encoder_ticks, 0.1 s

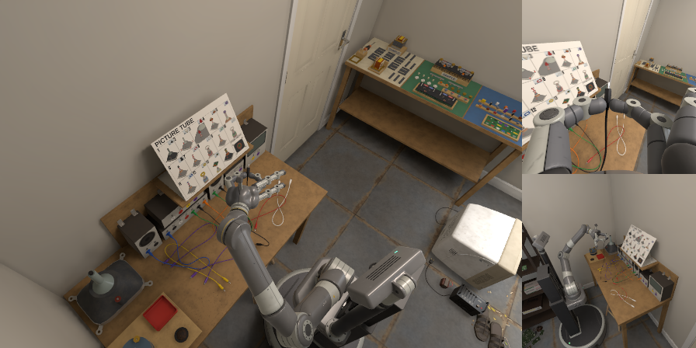R joints -91 64 -129 85 -11 78 101, 523 70 549, 50 -83 -23, -84 -53 9, 4, tips 0 -16 158, 30 125 157, 0 10 161, -30 126 155. Torso joints 532. Camera 117 593 1460, 33 -49 -81, -77 -63 7
1009,2773,578,3015,1922,2940,3195,4,0,-16,158,30,125,157,0,10,161,-30,126,155,532

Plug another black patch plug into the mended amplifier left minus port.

1007,2743,620,2989,1959,2958,3193,0,0,6,142,30,127,156,0,-22,133,-30,126,155,533
